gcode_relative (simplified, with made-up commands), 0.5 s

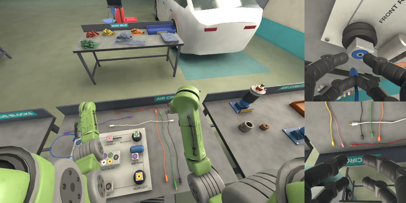R 467 -122 385, 47 -8 -88, 1 100 -8, 19, tips 18 -18 147, 18 18 147, -18 17 147, -18 -17 147. L 393 528 129, -39 45 -81, -78 -63 3, 19, tips 18 18 146, 18 -17 147, -18 -5 145, -18 7 147. Base. Camera 107 4 892, 63 2 -78, 3 -100 0

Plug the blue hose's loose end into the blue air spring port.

T1 G91 G1 X0.5 Y0.1 Z-0.2 A0.0 B0.0 C0.0 S19.8
T2 G91 G1 X46.9 Y-13.9 Z5.0 A-1.0 B-2.7 C10.0 S19.6
